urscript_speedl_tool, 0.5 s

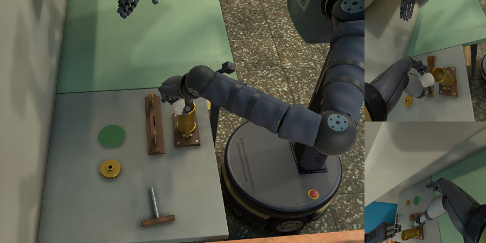R -127 803 1088, 3 28 -96, -92 38 8, 96, tips 15 -12 123, 21 106 124, 4 106 125, -13 107 122, -28 104 102. L 4 909 779, 0 100 -1, 57 0 -82, 38, tips 15 -20 124, 23 -72 125, 6 -73 125, -10 -43 56, -22 -42 51. Camera 1057, 1 78 62, 100 -1 0

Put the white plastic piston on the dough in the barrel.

speedl(in_tool([0.000, 0.000, 0.000, 0.00, 0.00, 0.00]), a=5) # right
rq_move(0) # right
set_thumb([0.000, 0.000, 0.000]) # right
set_index([0.000, 0.000, 0.000]) # right
set_middle([0.000, 0.000, 0.000]) # right
set_ring([0.000, 0.000, 0.000]) # right
set_little([0.000, 0.000, 0.000]) # right
speedl(in_tool([0.052, -0.015, 0.009, 0.00, -0.01, 0.28]), a=5) # left
rq_move(194) # left
set_thumb([0.000, 0.000, 0.000]) # left
set_index([0.000, 0.000, 0.000]) # left
set_middle([0.000, 0.000, 0.000]) # left
set_ring([0.000, 0.000, 0.000]) # left
set_little([0.000, 0.000, 0.000]) # left
